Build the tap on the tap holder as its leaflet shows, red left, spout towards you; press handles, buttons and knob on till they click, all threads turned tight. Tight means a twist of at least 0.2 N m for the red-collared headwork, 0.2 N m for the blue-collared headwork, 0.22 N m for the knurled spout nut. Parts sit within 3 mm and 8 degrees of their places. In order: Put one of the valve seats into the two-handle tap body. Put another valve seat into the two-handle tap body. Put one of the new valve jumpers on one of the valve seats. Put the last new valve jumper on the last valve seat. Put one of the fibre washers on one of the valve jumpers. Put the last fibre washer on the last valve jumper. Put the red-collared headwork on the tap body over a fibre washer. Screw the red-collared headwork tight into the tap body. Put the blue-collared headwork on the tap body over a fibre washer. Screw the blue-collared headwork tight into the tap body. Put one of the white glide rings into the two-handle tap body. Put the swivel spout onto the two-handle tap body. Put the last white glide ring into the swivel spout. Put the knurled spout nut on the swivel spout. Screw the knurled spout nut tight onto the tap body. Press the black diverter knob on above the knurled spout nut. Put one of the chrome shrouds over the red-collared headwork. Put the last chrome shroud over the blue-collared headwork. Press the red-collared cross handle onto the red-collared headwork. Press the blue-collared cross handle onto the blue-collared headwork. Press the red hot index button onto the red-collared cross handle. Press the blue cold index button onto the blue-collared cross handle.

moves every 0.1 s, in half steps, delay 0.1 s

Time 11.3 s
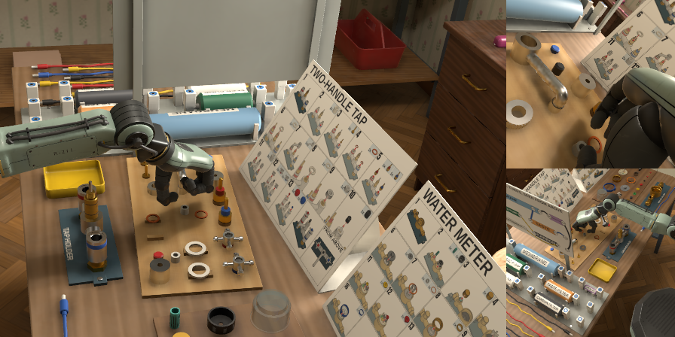C533 R483721553505600504574494567014t522533629i523580631m508552590r487548580e380666498

R512506498500468500500
R505504498500482500500
hold
hold
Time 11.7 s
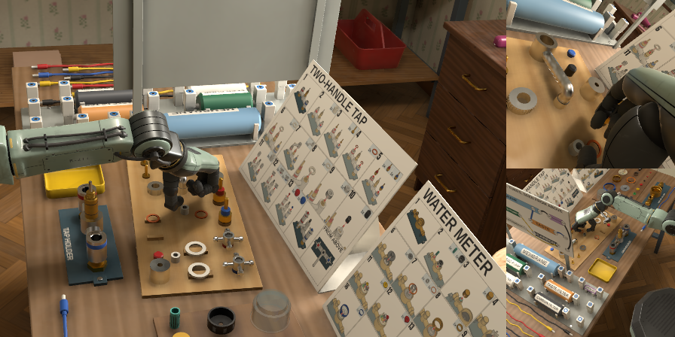C533 R485722553504600505560494580014t522533629i523580631m508552590r487548580e386664497

hold
R502514501
R502526501
R499528502
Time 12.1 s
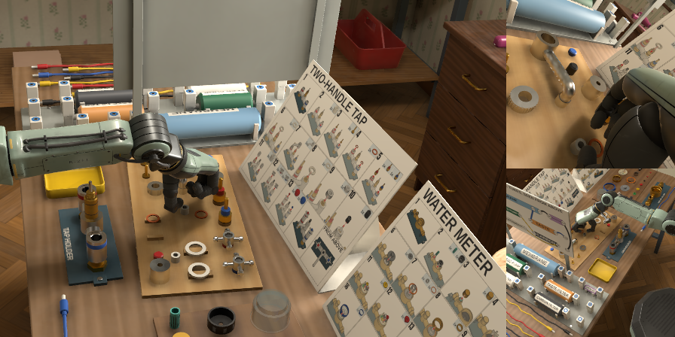C533 R485725553504600505560494579014t522533629i523580631m508552590r487548580e387664498

R499524502t500502500i500498500
R500518500t500505500i501495500
R500512500
R500506500i501494500
